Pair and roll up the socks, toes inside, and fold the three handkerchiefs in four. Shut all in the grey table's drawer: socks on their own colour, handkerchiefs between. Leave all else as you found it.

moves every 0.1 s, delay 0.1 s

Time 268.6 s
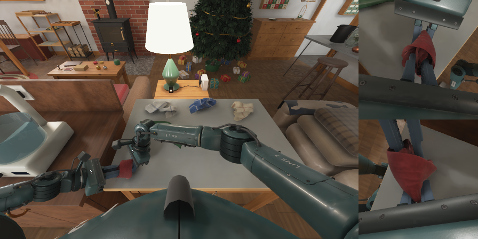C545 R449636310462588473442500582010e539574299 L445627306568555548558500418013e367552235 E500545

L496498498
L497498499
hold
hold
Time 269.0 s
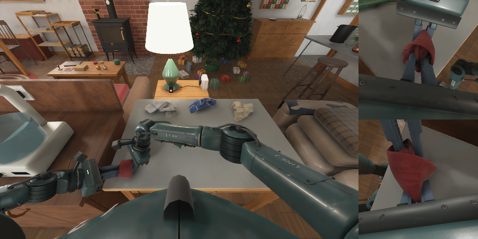C545 R449636310462588473442500582010e539574299 L443626305568555548558500418013e367550234 E500545

hold
hold
L500500500500500500504
hold
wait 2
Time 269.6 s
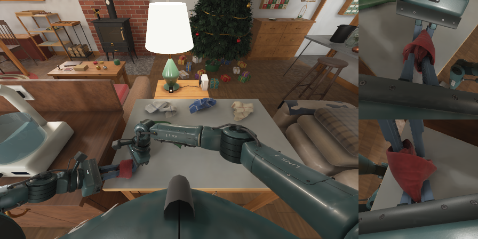C545 R449636310462588473442500582010e539574299 L443626305568555548558500418017e367550234 E500545

hold
L501501500
L502501501
L502502502
L503503502
L504503502
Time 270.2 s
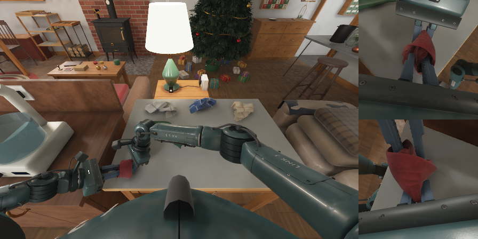C545 R449636310462588473442500582010e539574299 L444627306568555548557500418017e367551235 E500545

L504503503
L504503503
L504503503
L504503503
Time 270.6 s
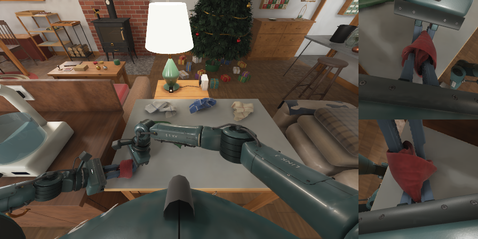C545 R449636310462588473442500582010e539574299 L446628307568555548558500418017e367554237 E500545

L503503502
L502502501
L502501501
hold
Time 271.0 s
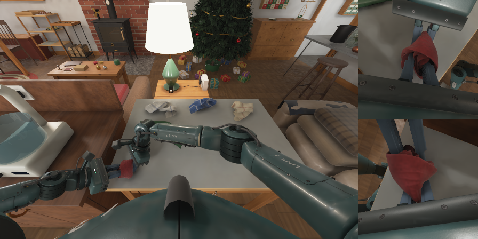C545 R449636310462588473442500582010e539574299 L447629308568555548557500418017e368555237 E500545

hold
hold
L500501500500500500493
hold
